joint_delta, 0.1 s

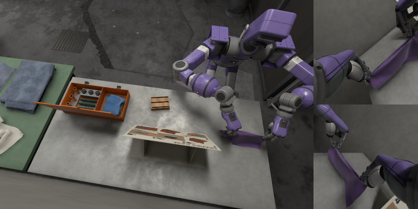R joints 124 43 -72 100 -111 60 -151, 632 -79 110, 21 13 -97, 83 50 24, 0, tips 15 39 124, 25 48 125, 6 49 125, -10 43 56. L joints 129 46 -81 109 53 -71 59, 627 119 95, 24 -3 -97, -96 14 -24, 0, tips 15 -40 125, 25 -50 125, 6 -47 125, -10 -43 56. Torso joints 274. Base. Camera 975 -424 955, -46 -7 -89, -17 98 1

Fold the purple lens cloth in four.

R500483500457509491469500t504533483i492483491m498484490r500500500 L496484501456501516475500t504464481i494517492m497516490r500501501 B486500501
